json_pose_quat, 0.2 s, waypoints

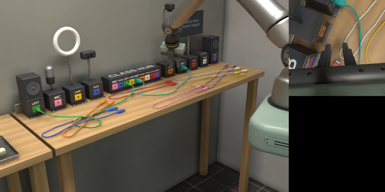R 625 -299 79, 11 -42 -90, -99 -16 -5, 25. Camera -73 1084 497, 50 -79 -35, -85 -53 -3
{"arm": {"position": [0.625, -0.299, 0.079], "rotation": [0.126, 0.740, -0.635, 0.185], "gripper": 0.025}}

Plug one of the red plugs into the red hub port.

{"arm": {"position": [0.627, -0.282, 0.078], "rotation": [0.136, 0.688, -0.692, 0.170]}}
